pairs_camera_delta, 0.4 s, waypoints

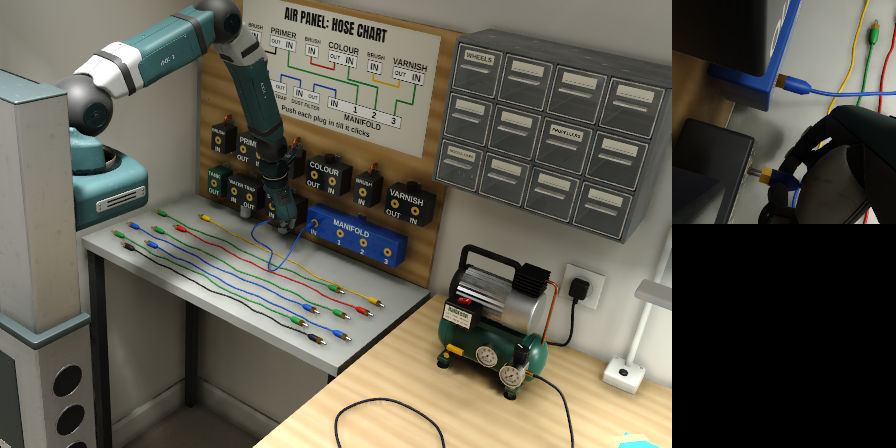R -148 -14 1888, -28 37 88, 44 87 -23, 3, tips 19 34 106, 19 58 108, 6 44 64. Camera 897, 10 -90 -43

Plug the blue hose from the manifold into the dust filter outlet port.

position x=+2 y=-1 z=+1 rotation rx=-1.2 ry=-0.9 rz=+0.4 grip=-2 thumb thumb_x=+0 thumb_y=+8 thumb_z=-4 index index_x=+1 index_y=-10 index_z=-5 middle middle_x=+0 middle_y=+0 middle_z=+0
